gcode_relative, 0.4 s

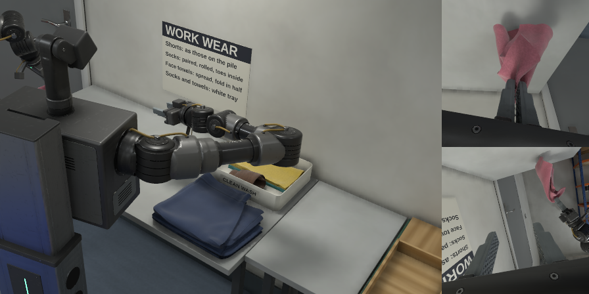R 525 -51 987, 41 89 -21, -91 42 0, 51. L 530 431 982, 47 1 -88, 27 95 15, 4. Base. Camera -896 -768 1847, 80 28 -54, 36 -93 5

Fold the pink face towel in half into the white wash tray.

T2 G91 G1 X13.4 Y-48.5 Z33.7 A1.2 B-0.2 C-1.5 S0.2
